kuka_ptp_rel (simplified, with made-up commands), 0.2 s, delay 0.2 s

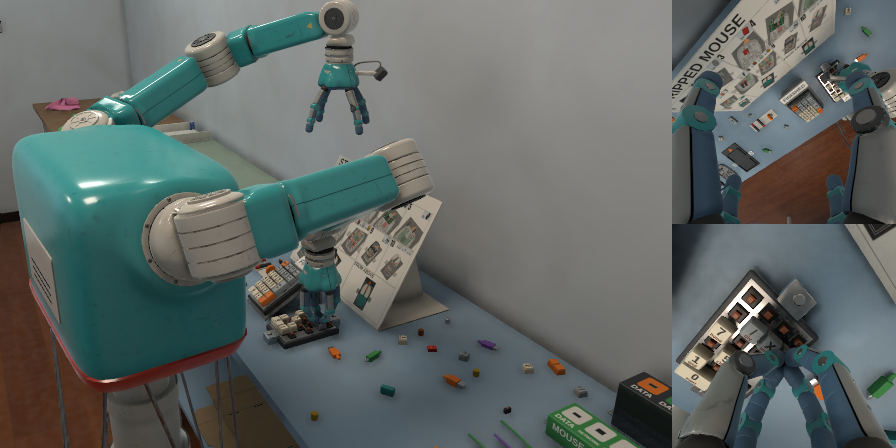R joints 98 19 -106 95 -87 57 8, 376 -6 42, 1 0 -100, -9 -100 0, 3, tips 0 -9 123, 10 0 123, 0 8 122, -8 0 122. L joints 111 39 -73 65 -71 106 -37, 511 127 407, 0 0 -100, 0 -100 0, 126, tips 0 73 123, 73 0 123, 0 -73 123, -73 0 123. Torso joints 436. Base. Camera -262 -961 702, 54 76 -37, 82 -57 1

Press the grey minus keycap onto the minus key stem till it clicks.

R: PTP_REL {A1 1.86, A2 1.77, A3 1.25, A4 2.19, A5 1.36, A6 1.24, A7 0.23}
R: GRIP(35.0)
R: SET_thumb({thumb_x 0.0, thumb_y -13.7, thumb_z -0.6})
R: SET_index({index_x 12.6, index_y 0.0, index_z -0.4})
R: SET_middle({middle_x 0.0, middle_y 13.9, middle_z -0.3})
R: SET_ring({ring_x -13.9, ring_y 0.0, ring_z 0.1})
L: PTP_REL {A1 0.12, A2 0.23, A3 0.11, A4 0.74, A5 0.14, A6 -0.02, A7 0.58}
